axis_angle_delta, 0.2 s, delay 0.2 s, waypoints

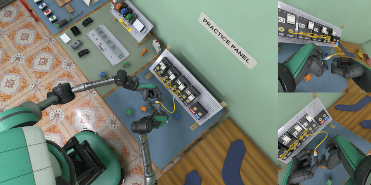R 594 -97 156, 40 59 -70, 44 -79 -42, 12, tips 18 28 107, 18 66 108, 6 44 74, -10 40 66, -22 39 59. L 609 -74 154, -19 -89 -42, -96 8 26, 0, tips 18 -37 106, 19 -56 107, 6 -45 63, -10 -43 56, -22 -41 51. Base. Camera 382 -212 1125, 19 23 -95, 77 -64 0

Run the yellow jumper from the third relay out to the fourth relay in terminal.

right position: -0.5 0.4 0.3; rotation: 0.42 0.90 0.05 3.5; gripper: 1.2; thumb: 0.0 0.0 0.0; index: 0.0 0.0 0.0; middle: 0.1 0.0 -0.1; ring: 0.0 0.0 -0.1; little: 0.1 0.0 -0.1
left position: 0.1 -1.1 -0.4; rotation: 0.00 0.10 1.00 1.1; gripper: 0.1; thumb: 0.1 -0.6 -0.3; index: 0.1 0.6 -0.3; middle: 0.0 0.0 0.0; ring: 0.0 0.0 0.0; little: 0.1 0.1 0.1
base: 0.0 0.0 0.0
